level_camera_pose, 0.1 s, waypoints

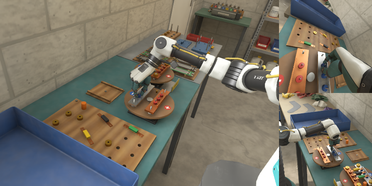R 60 514 746, 0 100 0, -83 0 -56, 4, tips 16 33 124, 17 59 125, 7 45 63, -10 43 55, -22 42 50. Base. Camera 598, 7 56 82, 99 -12 0
R515628436500600500417500444004t500500500i500500500m500500500r500500500l500500500 B500500500

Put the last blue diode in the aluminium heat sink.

R515628437500600500417500445000t500502499i500497499m500499501r501500500l501499501 B500499500
